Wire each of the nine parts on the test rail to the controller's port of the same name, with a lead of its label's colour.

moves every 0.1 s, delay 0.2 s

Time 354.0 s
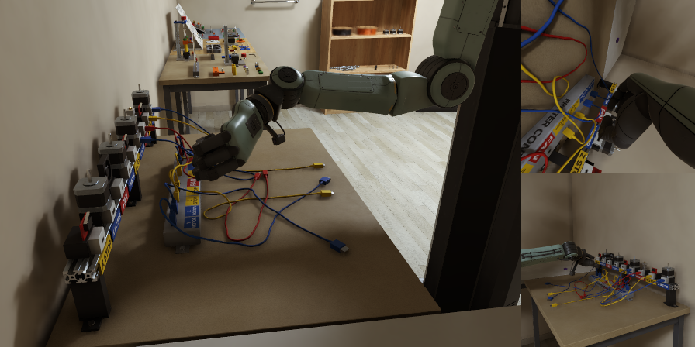C525 R468578428409541489514503401007t522538629i524575630m508553589r487548580e599548472

R498500505 B500500503
R499500504500501500500
R499500503 B500500501
R499500502
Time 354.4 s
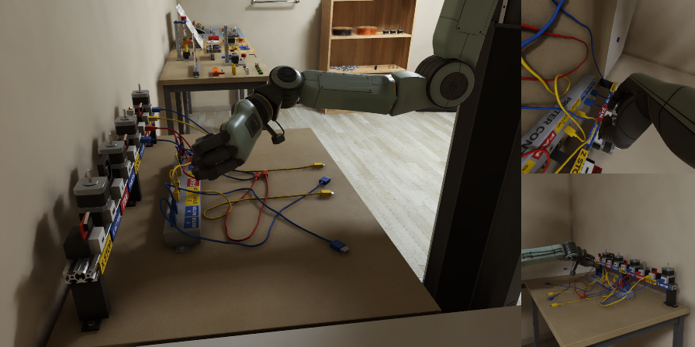C525 R468578429409541489513504401007t522538629i524575630m508553589r487548580e599548472

R501499500 B501500501
R504500501 B503500500
R506500503 B506500500
R508500505 B509500500
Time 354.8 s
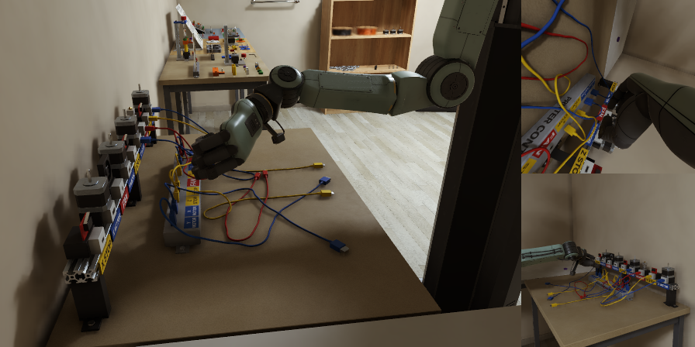C525 R468577429409541489513504401007t522538629i524575630m508553589r487548580e599548472

R509501506 B512500500
R510501506 B513500499
R512500506 B514500499
R513500506 B514500500
